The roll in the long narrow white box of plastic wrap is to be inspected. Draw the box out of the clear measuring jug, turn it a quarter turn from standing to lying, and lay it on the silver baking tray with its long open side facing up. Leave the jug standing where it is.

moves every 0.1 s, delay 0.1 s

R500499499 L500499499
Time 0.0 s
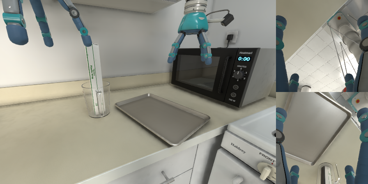C520 R541508353501600499409500459126t500427623i572500623m500572623r428500623e603466317 L459496304501600499591500542126t500573623i573500623m500427623r427500623e404453258

R495499502499502502500
R486500506497504505500
R477501510495506508500
R470501514493508511500
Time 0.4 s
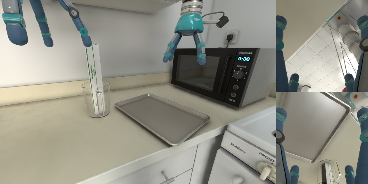C520 R536509355495600496407494463126t500427623i572500623m500572623r428500623e601467319 L459497304501600499591500542126t500573623i573500623m500427623r427500623e404453258

R468501515492510512500
R468502514493510512500 L501498499
R469502513493510513500
R471502513492510513500
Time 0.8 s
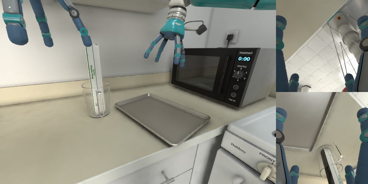C520 R522510361477596487406474479126t500427623i572500623m500572623r428500623e591471323 L459496304501600499591500542126t500573623i573500623m500427623r427500623e404453258

R472502513492510512500
R472502512493510512500
R473502510493510512500
R474502510493510512500
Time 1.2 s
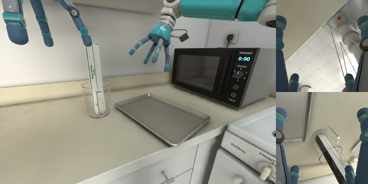C520 R508511367457588480410456497126t500427623i572500623m500572623r428500623e582476325 L459496304501600499591500542126t500573623i573500623m500427623r427500623e404453258

R475502510493510512500
R476502509492510513500
R477502508492510513500
R478502508493510512500
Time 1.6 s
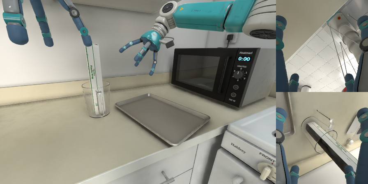C520 R497512371438575478422440517126t500427623i572500623m500572623r428500623e575481326 L459496304501600499591500542126t500573623i573500623m500427623r427500623e404453258

R479502507493510512500
R480502506492510512500
R481502506492510512500
R481501505493510512500
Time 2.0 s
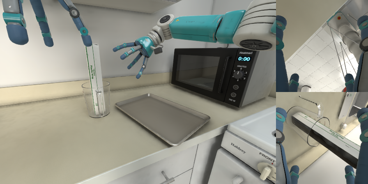C520 R487514375423560481437431536126t500427623i572500623m500572623r428500623e570487326 L459496304501600499591500542126t500573623i573500623m500427623r427500623e404453258

R482502504493510513500
R483501503493510513500
R483502503492510512500
R484501503492510512500
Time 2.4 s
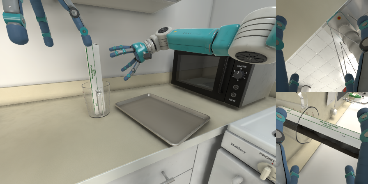C520 R478514377410543488458426552126t500427623i572500623m500572623r428500623e568494325 L459496304501600499591500542126t500573623i573500623m500427623r427500623e404453258

R485502501492510513500
R486502501493510512500
R489501500493509511500
R491500500494508510500
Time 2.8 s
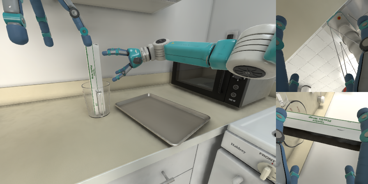C520 R472515378404527497477427564126t500427623i572500623m500572623r428500623e567502322 L459496304501600499591500542126t500573623i573500623m500427623r427500623e404453258

R493500500496506507500
R496500499498504505500
R498499499499502503500
R499499499499501501500
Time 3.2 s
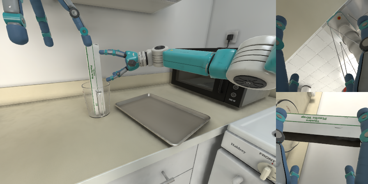C520 R469516379401515505493430571126t500427623i572500623m500572623r428500623e567508320 L459496304501600499591500542126t500573623i573500623m500427623r427500623e404453258

hold
hold
hold
hold
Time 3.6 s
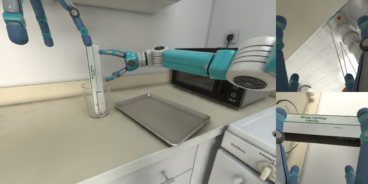C520 R468516379401515505493430572126t500427623i572500623m500572623r428500623e567508320 L459496304501600499591500542126t500573623i573500623m500427623r427500623e404453258

R501498498
R501497497
R501497498
hold
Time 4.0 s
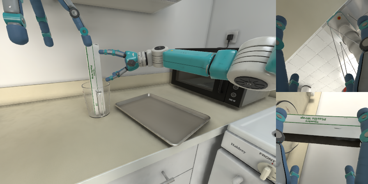C520 R468515378401515505493430572126t500427623i572500623m500572623r428500623e567508320 L459496304501600499591500542126t500573623i573500623m500427623r427500623e404453258

R500498499
hold
R499498499t500504500i496500500m500496500r504500500
R493499499t500505500i495500500m500495500r505500500
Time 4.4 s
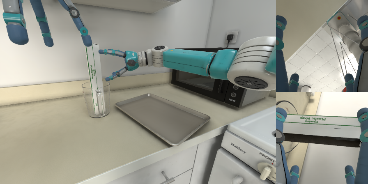C520 R468515379401515505493430572126t500428623i572500623m500572623r428500623e568508320 L459496304501600499591500542126t500573623i573500623m500427623r427500623e404453258

R486501499500499500500
R480502499t500502501i497500501m500497501r503500501
R479503500t500507502i489500503m500489503r511500503
R481502500501500500500t500501501i497500501m500497501r503500501
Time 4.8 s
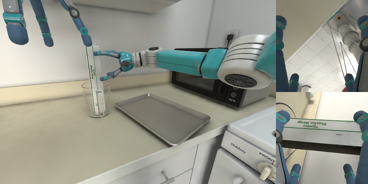C520 R462516379401515504493430571121t500433624i567500624m500567624r433500624e561507320 L459496304501600499591500542126t500573623i573500623m500427623r427500623e404453258

R483501500t500505501i490500502m500490502r510500502
R486500500t500497498i505500498m500505498r495500498
R491500499t500503500i497500500m500497500r503500500
R496499499t500497499i507500498m500507498r493500498
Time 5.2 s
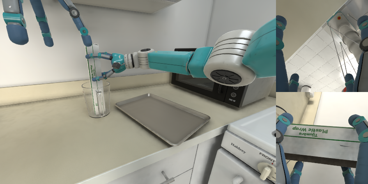C520 R455518379401515504493430571112t500436624i561500625m500561625r439500625e552505320 L459496304501600499591500542126t500573623i573500623m500427623r427500623e404453258

Rt500498499
hold
Ri502500499m500502499r498500499
hold
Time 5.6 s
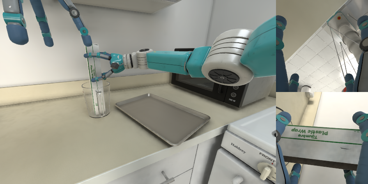C520 R454518379401515504493430571119t500434623i566500624m500566624r434500624e551505319 L459496304501600499591500542126t500573623i573500623m500427623r427500623e404453258

hold
hold
R501499500
hold
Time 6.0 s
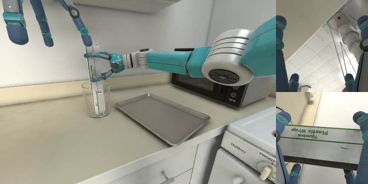C520 R454518379401515504493430571119t500434623i566500623m500566623r434500623e551505319 L459496304501600499591500542126t500573623i573500623m500427623r427500623e404453258

hold
hold
Rt500506500i496500500m500495500r504500500
hold
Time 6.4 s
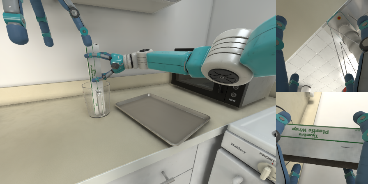C520 R454518379401515504493430571119t500434623i566500623m500566623r434500623e551505319 L459496304501600499591500542126t500573623i573500623m500427623r427500623e404453258

Ri496500500m500496500r504500500
Rt500502500i496500500m500496500r504500500
Ri496500500m500496500r504500500
Rt500502500i496500500m500496500r504500500
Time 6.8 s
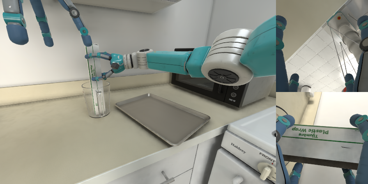C520 R454518379401515504493430571107t500440623i561500623m500560623r439500623e551505319 L459496304501600499591500542126t500573623i573500623m500427623r427500623e404453258

Rt500502500i496500500m500496500r504500500
Rt500503500i496500500m500496500r504500500
Rt500503500i496500500m500496500r504500500
Rt500503500i496500500m500496500r504500500
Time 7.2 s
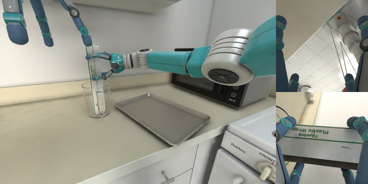C520 R454518379401515504493430571099t500443623i556500623m500555623r444500623e551505319 L459496304501600499591500542126t500573623i573500623m500427623r427500623e404453258

Rt500503500i495500500m500495500r505500500
Rt500503500m500495500
Rt500503500i495500500m500495500r505500500
Rt500504500i495500500m500495500r505500500
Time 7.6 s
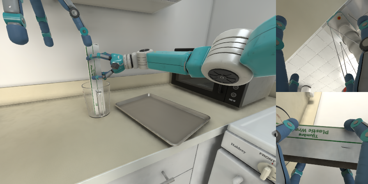C520 R454518379401515504493430571090t500446623i551500623m500550623r449500623e551505319 L459496304501600499591500542126t500573623i573500623m500427623r427500623e404453258

Rt500504500i495500500m500495500r505500500
Rt500504500i495500500m500495500r505500500
Rt500503500i501500500m500495500r505500500
Rt500503500i502500500m500495500r499500500
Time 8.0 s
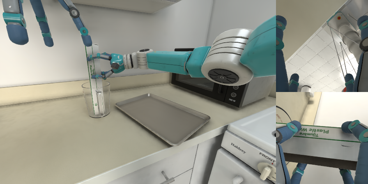C520 R454518379401515504493430571081t500450623i547500623m500545623r453500623e551505319 L459496304501600499591500542126t500573623i573500623m500427623r427500623e404453258

Rt500504500m500495500
Rt500505500m500495500
Rt500505500m500495500
Rt500505500m500495500
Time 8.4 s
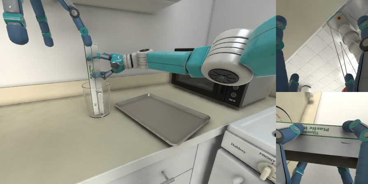C520 R454518379401515504493430571070t500456623i549500623m500539623r453500623e551505319 L459496304501600499591500542126t500573623i573500623m500427623r427500623e404453258

Rt500501500i498500500m500498500r502500500
Rt500506499i490500499m500491498r510500499
Rt500511498i482500498m500483495r518500497
Rt500515497i479500497m500478494r521500496
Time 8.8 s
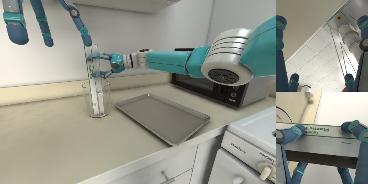C520 R454518379401515504493430571065t500459623i545500623m500537623r458500623e551505319 L459496304501600499591500542126t500573623i573500623m500427623r427500623e404453258

Ri482500497r515500497
Rr513500498
R500493499r512500498
R500483499i484500497
